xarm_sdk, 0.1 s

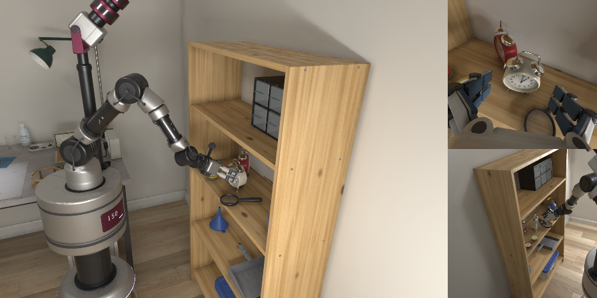R 577 286 962, 46 72 -53, 84 -54 0, 120. Camera 955 -910 1616, -29 87 -40, 94 33 3
arm.set_servo_cartesian([577.3, 286.2, 961.7, 180.0, -58.1, 57.6])
arm.set_gripper_position(849)

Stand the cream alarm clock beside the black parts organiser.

arm.set_servo_cartesian([590.0, 307.7, 947.7, 180.0, -58.0, 57.0])
